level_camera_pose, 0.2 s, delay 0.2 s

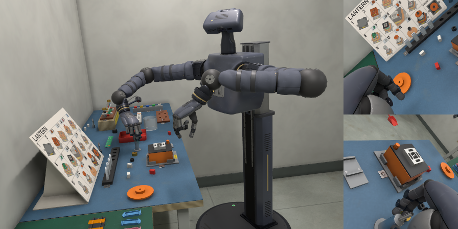R -221 489 1425, 0 100 0, 57 0 -82, 13, tips 15 33 123, 24 61 125, 6 60 125, -10 40 62, -21 39 56. L 18 364 1052, -1 100 0, 100 1 0, 15, tips 15 -26 125, 15 -68 125, 6 -43 74, -10 -40 66, -21 -39 60. Base. Camera 555, -2 26 97, 100 9 0
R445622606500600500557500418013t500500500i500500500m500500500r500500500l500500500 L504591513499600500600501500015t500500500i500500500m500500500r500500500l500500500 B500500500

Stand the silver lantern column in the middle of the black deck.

R445616606500600500557500418000t501509497i499494498m500495498r500500496l500500498 L504591513499600500600501500014i500501500r500500499
